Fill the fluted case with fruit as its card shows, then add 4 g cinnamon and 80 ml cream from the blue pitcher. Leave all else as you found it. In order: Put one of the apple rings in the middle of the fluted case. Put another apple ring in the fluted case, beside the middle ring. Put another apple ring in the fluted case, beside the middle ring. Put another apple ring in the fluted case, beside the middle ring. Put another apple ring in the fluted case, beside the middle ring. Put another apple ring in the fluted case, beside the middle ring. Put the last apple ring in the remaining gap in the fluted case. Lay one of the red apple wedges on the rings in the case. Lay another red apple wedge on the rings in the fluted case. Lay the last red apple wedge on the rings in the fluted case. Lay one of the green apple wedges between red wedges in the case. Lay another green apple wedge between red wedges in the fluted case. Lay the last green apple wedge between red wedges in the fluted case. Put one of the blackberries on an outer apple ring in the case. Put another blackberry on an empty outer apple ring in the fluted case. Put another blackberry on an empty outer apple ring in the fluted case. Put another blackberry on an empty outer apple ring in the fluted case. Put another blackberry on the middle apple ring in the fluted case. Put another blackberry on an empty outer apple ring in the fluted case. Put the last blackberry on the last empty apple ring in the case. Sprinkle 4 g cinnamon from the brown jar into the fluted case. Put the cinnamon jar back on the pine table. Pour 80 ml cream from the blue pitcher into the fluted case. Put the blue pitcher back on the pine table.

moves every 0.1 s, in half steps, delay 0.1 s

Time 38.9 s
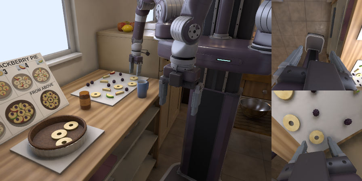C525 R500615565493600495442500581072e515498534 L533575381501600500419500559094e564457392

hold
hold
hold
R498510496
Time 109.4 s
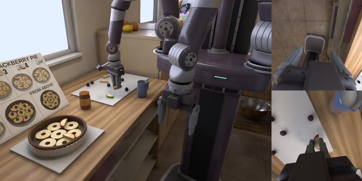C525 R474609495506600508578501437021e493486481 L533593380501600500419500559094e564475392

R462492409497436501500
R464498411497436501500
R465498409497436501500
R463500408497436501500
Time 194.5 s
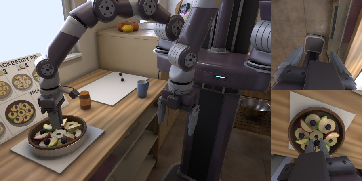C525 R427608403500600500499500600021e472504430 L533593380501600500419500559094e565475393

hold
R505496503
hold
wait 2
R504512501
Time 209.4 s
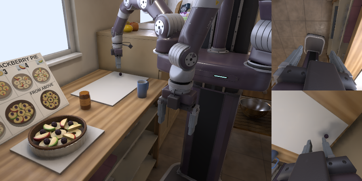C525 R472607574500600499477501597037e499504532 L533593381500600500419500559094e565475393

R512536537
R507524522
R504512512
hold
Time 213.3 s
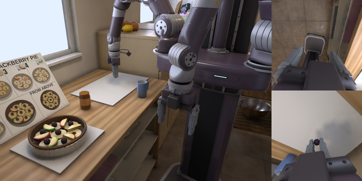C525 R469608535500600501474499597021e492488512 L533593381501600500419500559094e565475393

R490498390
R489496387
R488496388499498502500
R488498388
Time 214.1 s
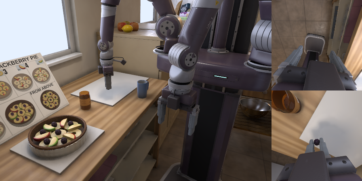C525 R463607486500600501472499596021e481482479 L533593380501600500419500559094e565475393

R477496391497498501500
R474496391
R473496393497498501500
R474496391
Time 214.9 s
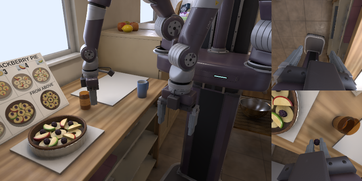C525 R453606444500600501470499595021e479484451 L533593380501600500419500559094e565475393

R473496393497498501500
R475498394
R478500401
R483500414499498502500
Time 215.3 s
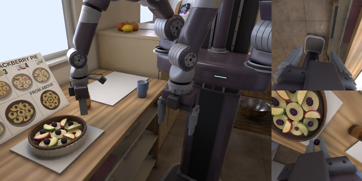C525 R446606419500600501469500595021e479490435 L533593380501600500419500559094e565475393

R486502428
R491502448
R495502468
R497500483
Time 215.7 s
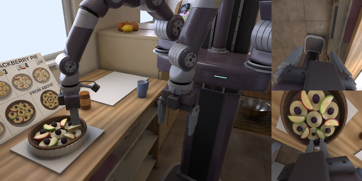C525 R443607406500600500468499595021e479495429 L533593380501600500419500559094e565475393

R502500494
hold
R503498499500498500500
hold
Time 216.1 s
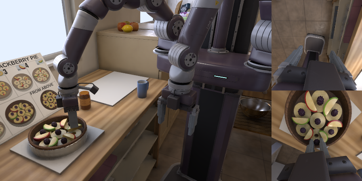C525 R443607404500600500468500595021e479495429 L533593380501600500419500559094e565475393

hold
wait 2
R503496502
R505496503
hold
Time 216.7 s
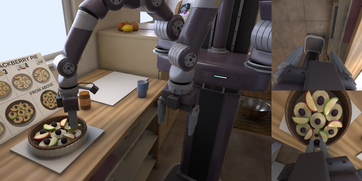C525 R443607405500600500467500594021e479495429 L533593380501600500419500559094e565475393

hold
hold
R502516501
R503530502
R502526501
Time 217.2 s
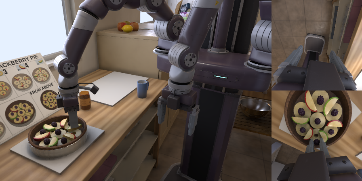C525 R443609405500600500467500594021e479496428 L533593380501600500419500559094e565475393

R503512499500500500514
R504504501500500500508
hold
hold
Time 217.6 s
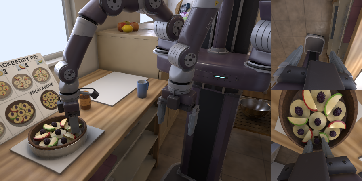C525 R443613405500600500467500594029e478499428 L533593380501600500419500559094e565475393

R502494501
R502478501
R503458499
R508434498
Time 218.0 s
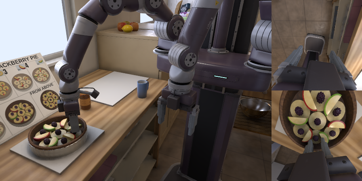C525 R443611405500600500467500594029e478498428 L533593380501600500419500559094e565475393

R512416496
R516406494
R520402492
R523408491
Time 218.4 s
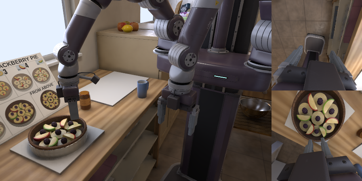C525 R445595404500600500467500594029e484486430 L533593380501600500419500559094e565475393

R523418491
R522436493
R516452494
R509474497
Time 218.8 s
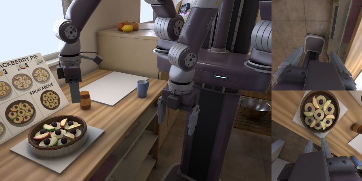C525 R449577402500600500467500594029e492473433 L533593380501600500419500559094e565475393

hold
R502498501
hold
B501501501
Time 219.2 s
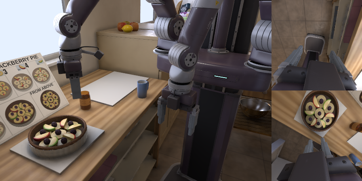C525 R450575402500600500467500594029e492473433 L533593380501600500419500559094e565475393

B507507501
B517517501
B527527500
B533533501
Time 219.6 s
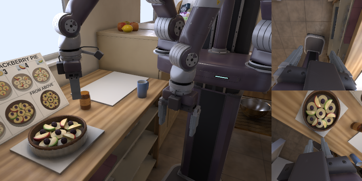C525 R451575396501600499467501594029e494473424 L534593375501600500419501559094e567475383

B532533501
B526526501
B515515500
hold
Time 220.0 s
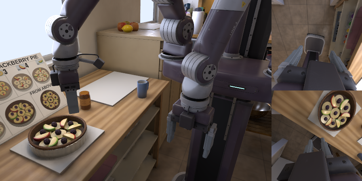C525 R454576375500600501467499594029e496472409 L537594355500600501419500559094e569475369

hold
R500498507
hold
hold
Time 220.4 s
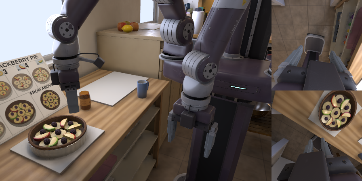C525 R454575378500600500467500594029e496472409 L537593357501600500419501559094e569475369

hold
hold
hold
hold
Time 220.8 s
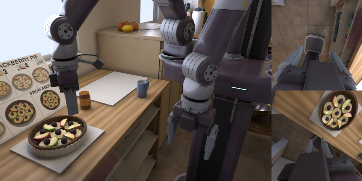C525 R454575377500600500467500594029e496473409 L537593356501600500419500559094e569475368

hold
R494508498494508508540
R486518500486518517540
R477526502479528524540
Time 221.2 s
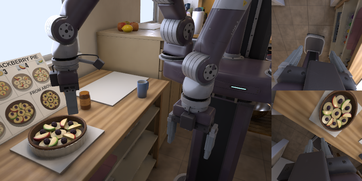C525 R453577377497600497471501596050e496473410 L537593356501600500419500559094e569475368

R469528503470534530520
R464524503464538536500
R463514504458542537500
R463502504457542536500
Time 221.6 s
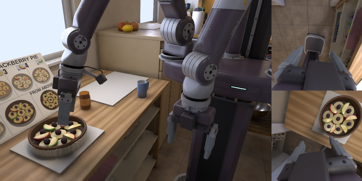C525 R446582377476595483490515598085e497473412 L537593356501600500419500559094e569475368

R465494505452540535500
R467482507448538535500
R470472509447534532500
R472462510447532532500
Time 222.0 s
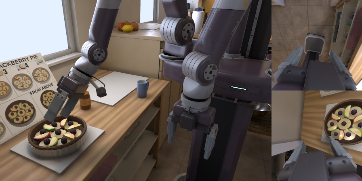C525 R437581379442573464512552584085e497477417 L537593356501600500419500559094e569475368

R474454509444530533500
R479444513440526532500
R483440518439524529500
R483452529441528520500
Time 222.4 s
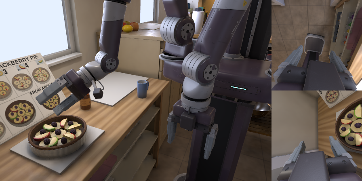C525 R432571381421540455512584554085e496482418 L537593356501600500419500559094e569475368

R484468542443532510500
R483488558447538500500
R480504569448544492500
R480510576447546489500
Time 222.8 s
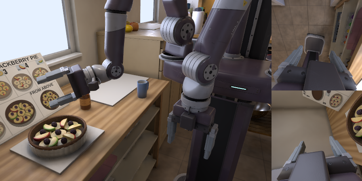C525 R428566392408520465516598513085e494488419 L537593356501600500419500559094e569475368

R484514578448546492500
R484518581447548493500
R486520582448550494500
R489522582449550497500
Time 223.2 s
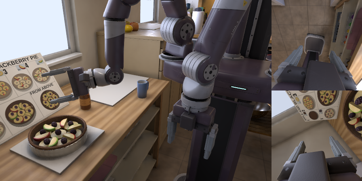C525 R424569406402517486520595475085e493492419 L537593356501600500419500559094e569475368

R491522581449552497500
R496524582450552500500
R499526581452552504500
R504530577453554505500
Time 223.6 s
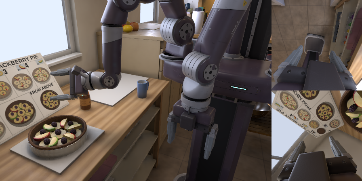C525 R422575425404519519501575434085e490497419 L537593356501600500419500559094e569475368

R506530574455556506500
R511532570457556507500
R518532567457558510500
R522532561461558512500
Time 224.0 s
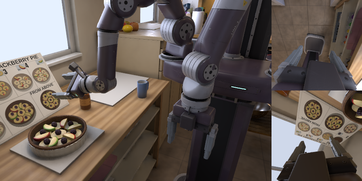C525 R423581439414524545473553420085e488501419 L537593356501600500419500559094e569475368

R525532556462560513500
R530532549466560515500
R533532541468562515500
R538530533470564516500
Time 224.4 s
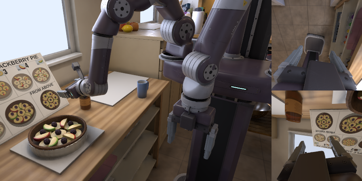C525 R428589452439532573431524432085e485506418 L537593356501600500419500559094e569475368

R542528523474562517500
R540524515480556515500
R535518509485546512500
R527510503489534509500
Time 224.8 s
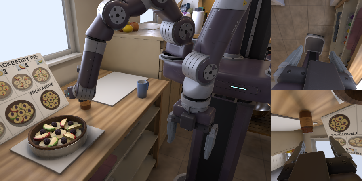C525 R436595456469540586407505464085e482510417 L537593356501600500419500559094e569475368

R519506501493524507500e514520507 Le498500499
R513502499496514502500
R507498500
hold
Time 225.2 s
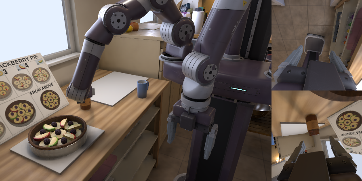C525 R440597456481543588402500479085e483513418 L537593356501600500419500559094e569475368

hold
hold
R503514514499500502495
R503532528
R502550544
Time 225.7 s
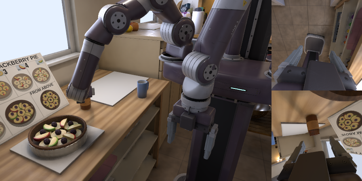C525 R440598457481543588402500479085e483514418 L537593356501600500419500559094e569475368

R499560555502500501500
R497554558
R495540554
R495524543
